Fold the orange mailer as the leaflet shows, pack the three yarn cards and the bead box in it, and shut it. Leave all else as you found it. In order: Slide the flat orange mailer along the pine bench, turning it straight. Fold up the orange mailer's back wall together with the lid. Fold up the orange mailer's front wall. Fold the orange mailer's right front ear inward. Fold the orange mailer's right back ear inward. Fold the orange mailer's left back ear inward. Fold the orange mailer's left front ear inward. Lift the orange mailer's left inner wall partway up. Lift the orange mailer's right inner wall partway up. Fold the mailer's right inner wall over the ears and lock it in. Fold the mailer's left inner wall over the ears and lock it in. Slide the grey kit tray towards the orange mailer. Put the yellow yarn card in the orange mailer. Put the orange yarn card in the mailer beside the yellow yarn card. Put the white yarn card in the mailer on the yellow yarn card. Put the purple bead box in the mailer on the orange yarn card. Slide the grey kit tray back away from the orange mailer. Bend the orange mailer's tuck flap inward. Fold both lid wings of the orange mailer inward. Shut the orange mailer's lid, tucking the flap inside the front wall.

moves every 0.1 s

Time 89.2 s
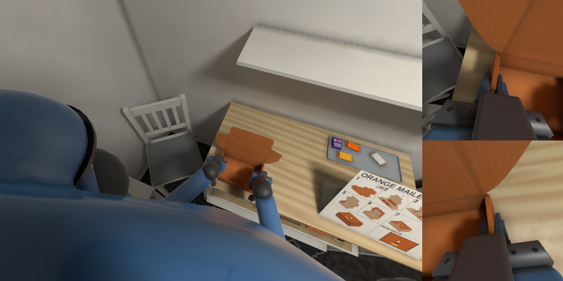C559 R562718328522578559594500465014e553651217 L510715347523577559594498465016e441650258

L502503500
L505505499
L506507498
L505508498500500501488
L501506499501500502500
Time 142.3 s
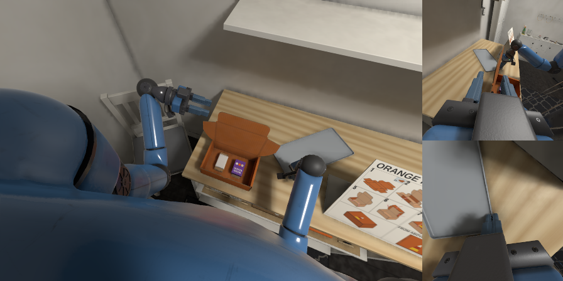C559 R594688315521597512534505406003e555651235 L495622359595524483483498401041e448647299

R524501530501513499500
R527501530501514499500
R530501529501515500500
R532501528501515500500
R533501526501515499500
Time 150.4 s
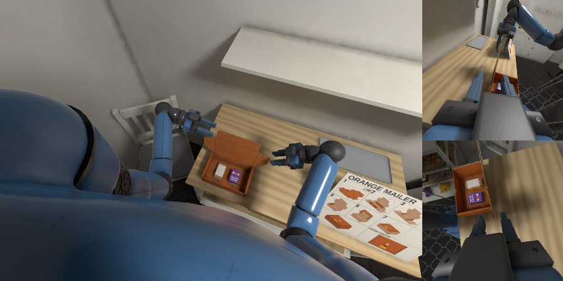C559 R564675331445581521538502592036e562649250 L502658356592531474474495404041e451649292

R479525509492495501464 L530513489498511509460
R488514505495497501500 L517508493499507505500
hold
R499500499 L500500499500500500500
L499500499
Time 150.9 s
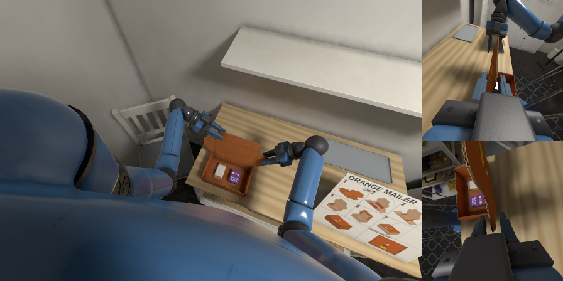C559 R558681332443581511534510594033e562648253 L510661353585537463464491407027e454648294

hold
hold
hold
L500501500502500499500
L499502496514500494500
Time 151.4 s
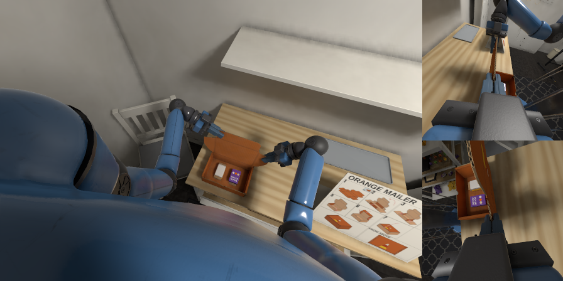C559 R558681333443581512534510594006e562648253 L510661353585537464464491407007e454648294

L497502492527500489500
L496504489536500485500
L496506489541500483500
L496509489543500483500
L497510491543500483500
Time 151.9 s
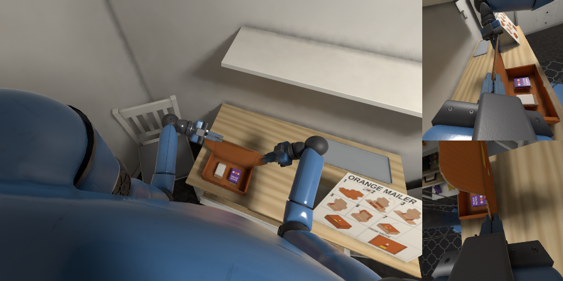C559 R558681333443581512534510594006e562648253 L509662348595530488471559424007e452651276

L498511493538500485500
L499510496529500489500
L500504500504500499500
L502497504480500509527
L503495506470500512500
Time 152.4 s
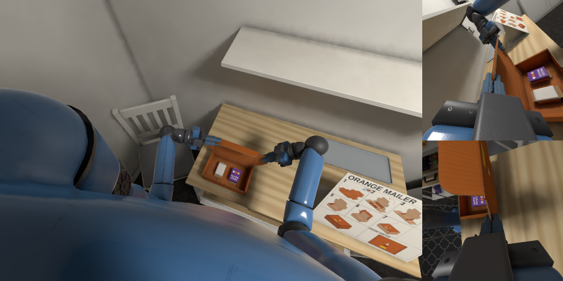C559 R558681333443581512534510594006e562648253 L508664346597523494478578442007e452652270

L503496507471500511500
L502499504482500507500
hold
hold
hold
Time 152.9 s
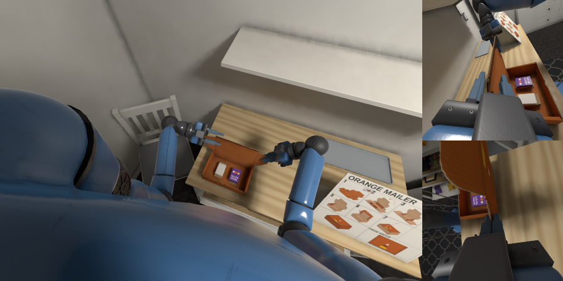C559 R558681333443581512534510594006e562648253 L509663348594531487471556422034e452651276

hold
hold
hold
L484496503
L468492506499500503503
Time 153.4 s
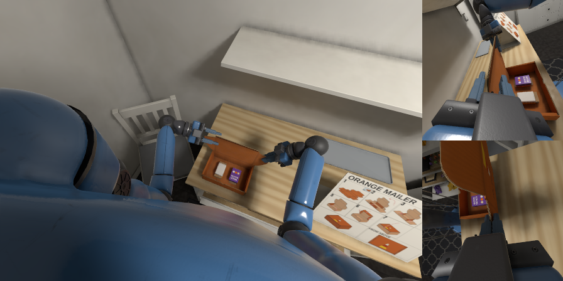C559 R558681333443581512534510594006e562648253 L504661348594531487470556422034e452651276

L464496511494498512500
L468503515488495521500
L476510517487490525500
L484513516489486525500
L488516514491485524500
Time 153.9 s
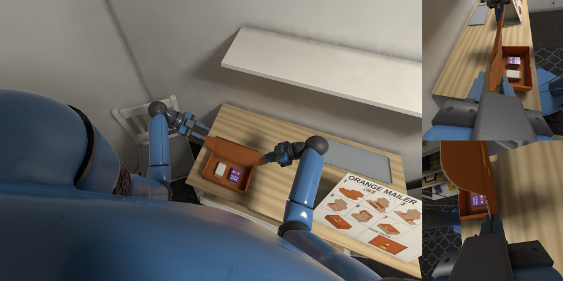C559 R558681333443581512534510594006e562648253 L491664355580560491468529410037e451650284

L491519513492486523500
L499527507491491520500
L507533501490496517500
L512532497490501512500
L512525494492504506463
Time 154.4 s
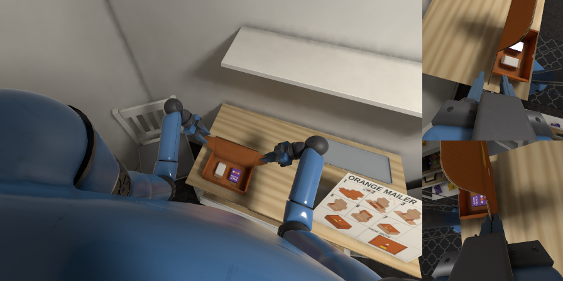C559 R558681333443581512534510594006e562648253 L492679358555582485473500404037e453649288

L507514495496503502500
hold
hold
L500500500
hold
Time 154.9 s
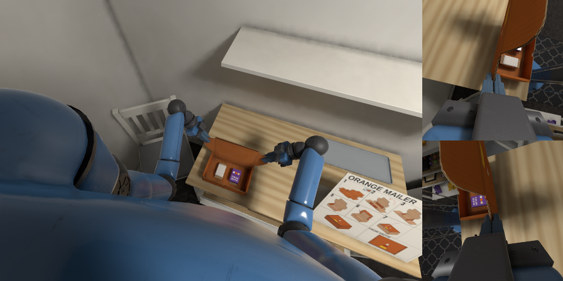C559 R558681333443581512534510594006e562648253 L493681357554582482472498404006e454649289

hold
hold
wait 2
R495503490508515496500 L497502490504490498500
R490503479515531493500 L494502479508479496500
R486503475513541495500 L495502474507467496500
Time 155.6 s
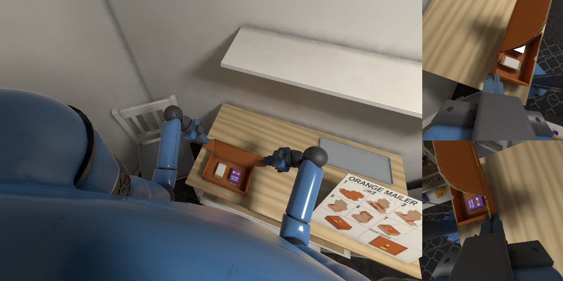C559 R557681329449582526548502588006e555651235 L492681354557582491482502402003e452651276

R485504481508547499500 L499503477503456496500
R488503489505544502500 L503503483500456496500
R491502496504535504500 L505503490499464496500
R492502500503530504500 L506503494499470497500
R491503500502529503500 L506503494500472497500
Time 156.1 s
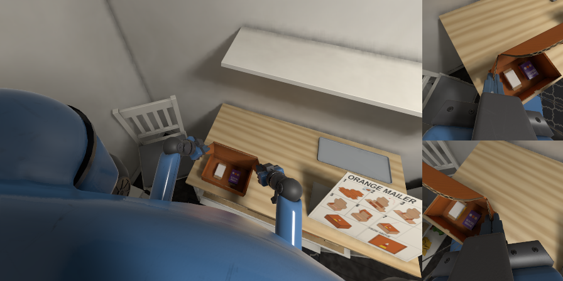C559 R552681324485578561595494531006e551649209 L492682346552578536550506414002e447648246

R490504499503528502500 L506503492500473496500
R490504499503526502500 L506503492500474496500
R490504500503525503500 L506503492500475496500
R491504501504525503500 L507503493500476496500
R492504502506525502500 L507504495502476495500
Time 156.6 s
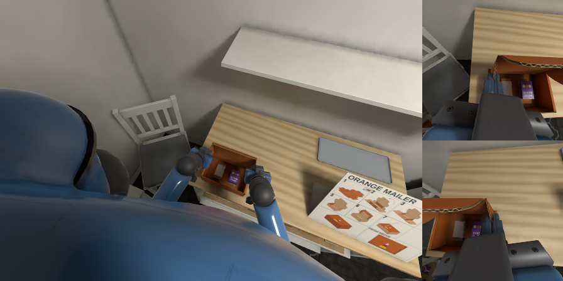C559 R546682322517574565597498476006e559649208 L495682342530573561589502454002e432645241

R493506503508525501500 L508505497504476494500
R496508506512519499500 L508507502509482492500
R502511511517509496500 L507510509515492492500
R506513516520501493500 L507512515519499492500
R508515518520499491500 L507514518521502492500
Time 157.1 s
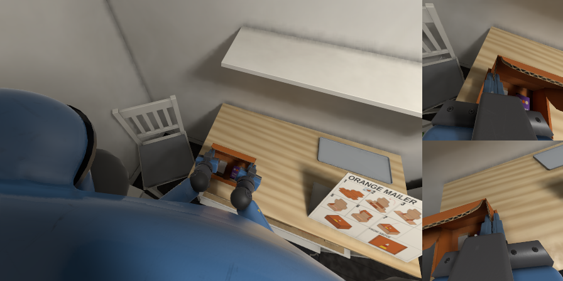C559 R546686326538554575588505452006e562649213 L499686345522554581597495477002e425644246

R508516519519498492500 L507514519520502493500
R508514519516498493500 L507513518517502494500
R508513517514499493500 L507512517515501495500
R507513517513499493500 L506512516514501496500
R506512515512498494500 L506512515513502496500
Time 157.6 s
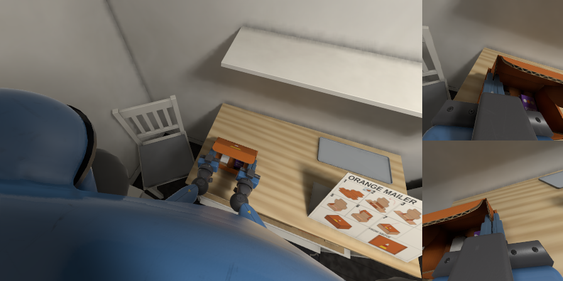C559 R550693336541523588590506457006e559650217 L502693354529523593596494472002e432647250

R504508509507499497500 L504508509508501498500
R501504503503500499500
hold
hold
R500502500500500500518
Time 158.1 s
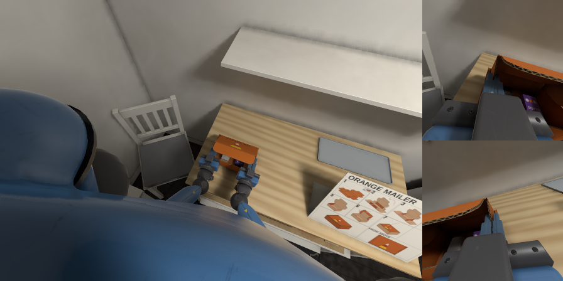C559 R551694338540516590591507458006e557651220 L503694357530516594595494471002e435648252

hold
hold
hold
hold
L500501500500500499500
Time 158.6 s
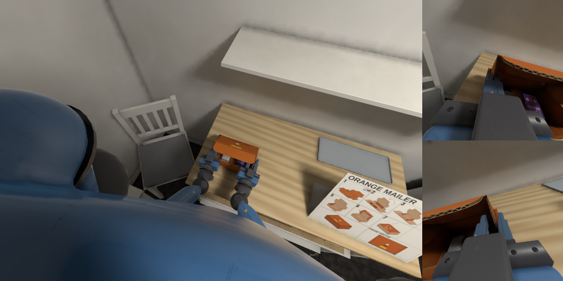C559 R551695338540516590591506458024e557651220 L503694357530516594595494470002e435648252

R499500498
R493497484499500500500
R487494468497500501500
R491488463489500504500
R499483467479499507500
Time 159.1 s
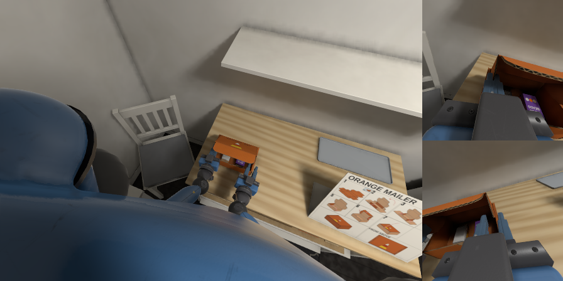C559 R547690326539528587590505458024e564649213 L503694357530516594595494470002e435648252

R500481475475495504526
R497482487476487497500 L500502500
R494483496479481492500
R491484502483477487500
R490485505485474484500
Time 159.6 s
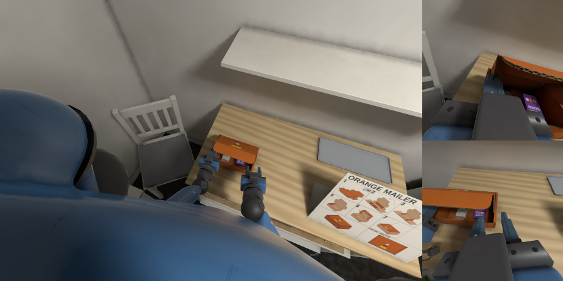C559 R544680321521558579597480489045e566646202 L503694357530516594595494470002e435648252

R489486507486472482500
R488486507486470482500
R488486507486470482500
R488486508487470482500
R488487508487470481500
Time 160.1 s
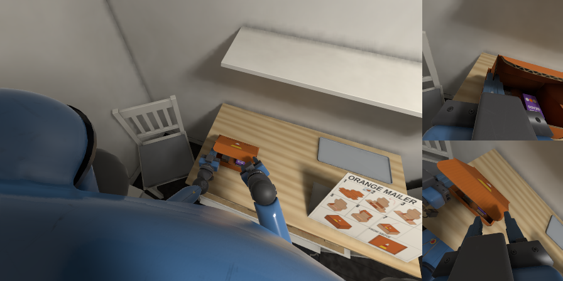C559 R538672325501573568575454548050e559649209 L503694357530516594595494470002e435648252

R487487508486470481500
R483487512486471482500
R478489519487473483500
R470495530491482489500
R465503536496493496500
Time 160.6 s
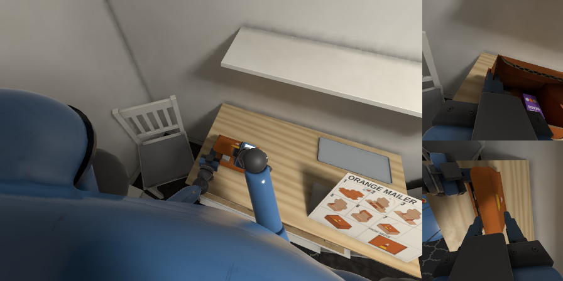C559 R525666336497586551533453582050e551651235 L503694357530516594595494470002e435648252

R471512529499498499500
R482518517
R492513507
hold
hold
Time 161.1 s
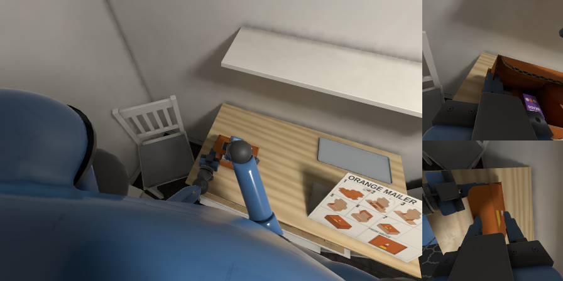C559 R518671343497586550532453583050e547650244 L503694357530516594595494470002e435648252

hold
hold
R500502500
R500503500
hold
hold
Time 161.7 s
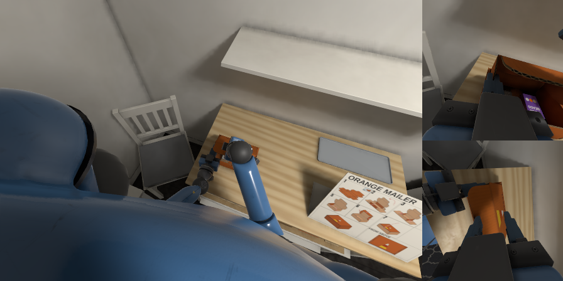C559 R518672342497586550532453582050e547650243 L503694357530516594595494470002e435648252

hold
L500501500500500500522
hold
hold
hold
hold
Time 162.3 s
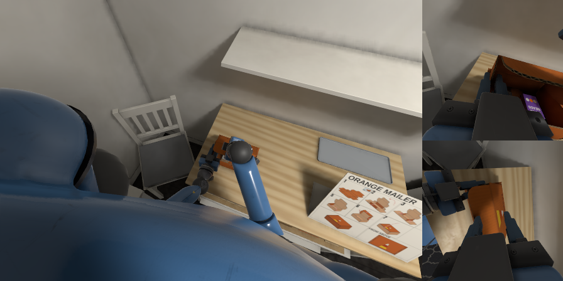C559 R519672342497586550532453582050e547650243 L503694357530516594595494470022e435648252

hold
hold
hold
L496500491
L491497476
L486494472496500502500
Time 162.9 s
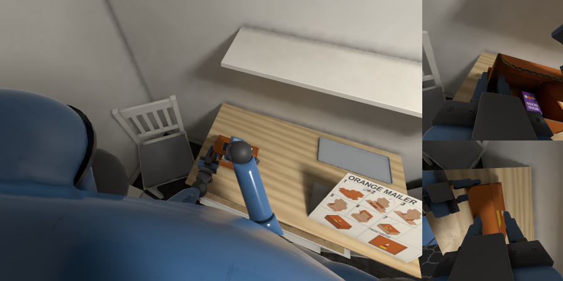C559 R518672342497586550532453582050e547650243 L501694351530516594595494470024e430647250

L485494481490500505500
L486493489487500506500
L487493493486500506500
L488494495485500507500
L490496499486501507500
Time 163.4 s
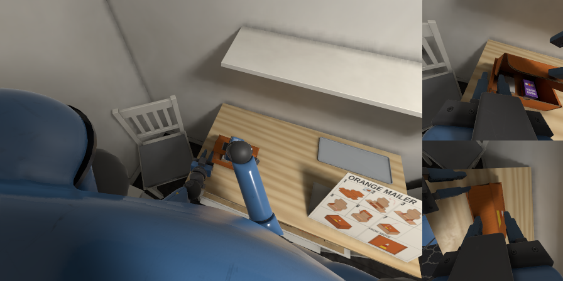C559 R519672342497586550532453582050e547650243 L494690345528538588596496472024e423642241

L491497502486502507500
L490496503486503507500
L492497504486505507500
L496500508489509507500
L499502512493514506500
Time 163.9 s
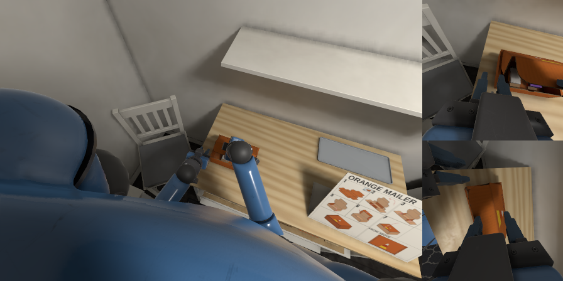C559 R519672343497586550532453582050e547650243 L489687348527564572593501464024e433643237

L500503514495515505500
L501504515496517505500
L503506520497522504500
L505507524499527504500
L506508528501531504500
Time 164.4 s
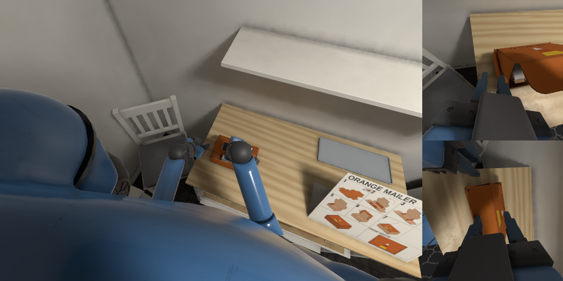C559 R518672343497586550532453582050e547650244 L490689358545571554573505432024e448649248

L507509530501534504500
L507510531500535504500
L507510531500535504500
L511510531500534505500
L518510530499533506500
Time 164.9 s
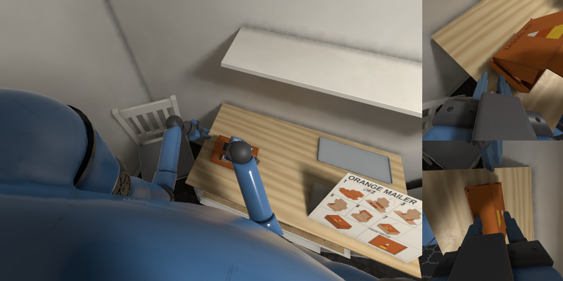C559 R519672342497586550532453582050e547650243 L494694375564575518517509402024e453650284

L531512524497529509500
L543513518496524511500
L546512514496519511500
L542511512496516510500
L538513507497513508500
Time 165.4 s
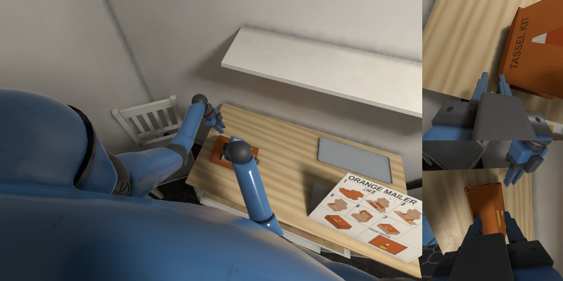C559 R518672342497586550532453582050e547650243 L515700385550585485472500404024e465636318

L537519498497510507500
L535524489498508505500
L526523483499504503500
L516519483
L507512490
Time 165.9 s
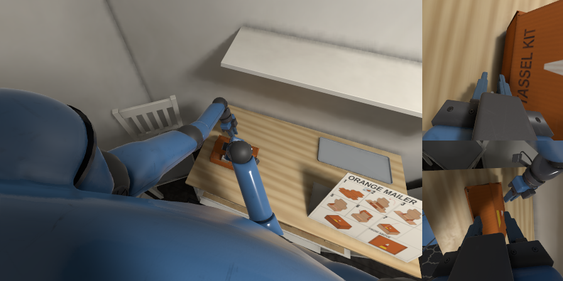C559 R518672342497586550532453582050e547650243 L530709381541588477460494408024e477626327

hold
hold
hold
L500502500
hold
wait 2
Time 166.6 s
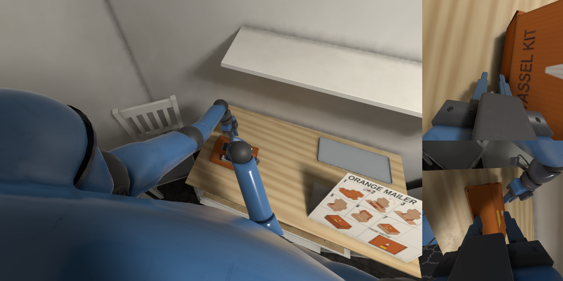C559 R518672342497586550532453582050e547650243 L532711379541588477461495408024e478626326

R500506500502500499500
R499512500504500498500
R499519498504500498500
R499523497505500499500
R500527499506500498500
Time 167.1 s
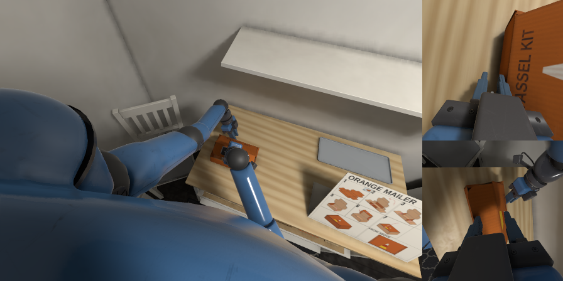C559 R518678342499583555531448579051e549651238 L532711379541588477461495408024e478626327

R501528502506500497500
R502526505506500497500
R503523507507500498500
R504521509505500498500
R504518509503500498500
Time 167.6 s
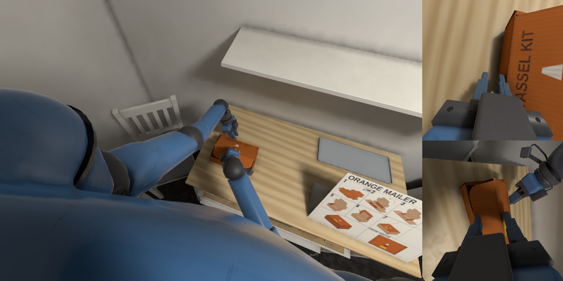C559 R519691344502577564528438574051e551651234 L532711380541588477461495408024e478626327

R503517507500500500500
R502516505497500501500
R501516502495500502500
R499516499492500504505
R499515497484500506500
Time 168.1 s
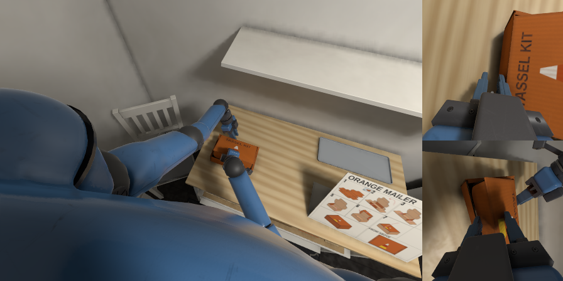C559 R519698345501580560530443576052e550651237 L532711380541588477461495408024e478626327

R499512497477500509500
R498512496473500511500
R498511497472500511500
R499510498472499511500
R500508499475499510500
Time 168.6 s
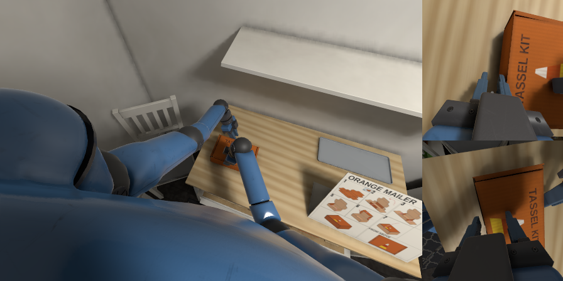C559 R519704343484598515536492593056e546647256 L532711379541588477461495408024e478626326

R500505500484500506500
hold
hold
R503488497500500500538 L497485507
R508473495 L492468514500500500540
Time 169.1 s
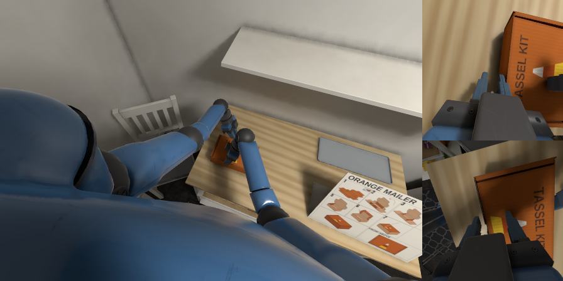C559 R519703343479598501536506593056e546645263 L531708380541588477461495408024e477627326

R522469489 L479462514500500500540
R536474481 L464463511500500500540
R541477478 L456466508500500500540
R539478480 L455470506500500500540
R533483483 L462477505499501500540
